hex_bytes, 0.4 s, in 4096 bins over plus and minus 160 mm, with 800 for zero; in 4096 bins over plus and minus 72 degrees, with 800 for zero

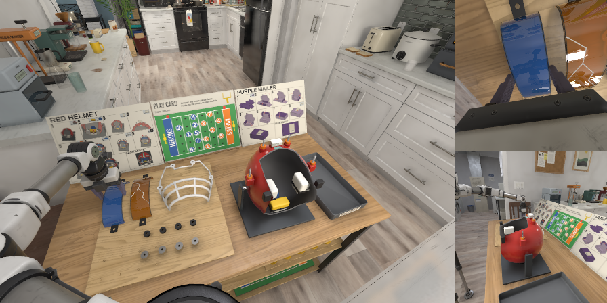R -447 632 433, 0 100 0, 96 0 26, 69. Base. Head -25 43. Camera 702, 0 68 73, 100 0 0

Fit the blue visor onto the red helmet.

7FC80159080080080075E800800800800800
